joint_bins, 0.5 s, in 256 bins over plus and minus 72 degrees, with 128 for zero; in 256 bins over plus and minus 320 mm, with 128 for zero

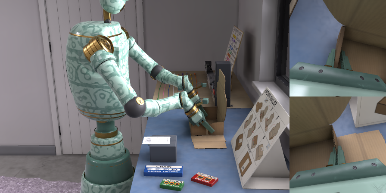R joints 41 30 -63 93 30 -72 79, 557 -148 31, 67 5 -74, 8 -100 0, 3. L joints 45 17 -66 89 41 -95 96, 532 76 37, 55 5 -84, 8 -100 0, 17. Torso joints 381. Base. Camera 482 -1861 702, -13 95 -28, 99 13 -4

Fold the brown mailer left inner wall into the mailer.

128 128 128 128 128 128 128 1 127 129 127 129 123 130 130 15 128 128 128 128
